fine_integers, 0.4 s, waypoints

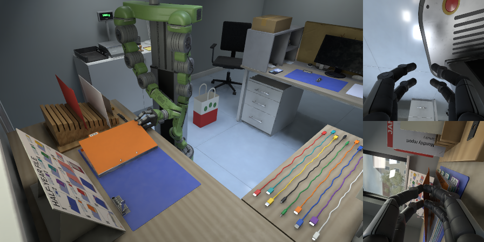R 488 187 924, 94 -32 13, 5 -24 -97, 0, tips 18 -5 146, 18 6 145, -18 6 145, -18 -5 145. L 42 226 404, -33 11 -94, -26 -97 -2, 29, tips 18 23 146, 18 -22 147, -18 -22 147, -18 22 147. Base. Camera 1228 860 1576, -73 -41 -55, -49 87 1
48834,18738,92373,-11311,12672,-16792,0,1809,-483,14560,1842,554,14518,-1842,588,14486,-1842,-462,14532,4223,22609,40434,-30065,3868,5401,2919,1842,2281,14643,1842,-2239,14669,-1842,-2239,14669,-1842,2241,14668,0,0,0

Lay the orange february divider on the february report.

48758,18607,91574,-12484,15428,-14873,0,1809,-743,14504,1842,674,14531,-1842,692,14496,-1842,-587,14554,4223,22613,40431,-30054,3863,5400,2937,1842,2252,14696,1842,-2331,14714,-1842,-2331,14715,-1842,2334,14714,-1,-3,0
